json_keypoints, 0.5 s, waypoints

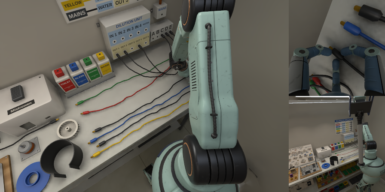R 378 -389 7, -3 -61 -79, 3 79 -61, 25, tips 0 -22 133, 19 8 132, -18 7 131. Base. Head -32 58. Camera 27 175 695, 45 -28 -85, -53 -85 0
{"arm": {"points": [381.3, -315.7, 102.5, 377.4, -406.4, 20.8, 378.6, -370.9, -6.4], "thumb": [0.0, -21.7, 132.7], "index": [18.5, 7.9, 131.6], "middle": [-17.8, 7.3, 131.2]}, "base": [0.0, 0.0, 0.000], "head": [-0.557, 1.011]}

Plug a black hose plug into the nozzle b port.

{"arm": {"points": [380.9, -316.6, 98.2, 376.7, -404.3, 14.4, 377.7, -375.8, -7.7], "thumb": [0.0, -19.4, 132.7], "index": [12.4, 7.2, 133.2], "middle": [-12.1, 6.9, 133.2]}, "base": [0.2, 0.0, 0.000]}
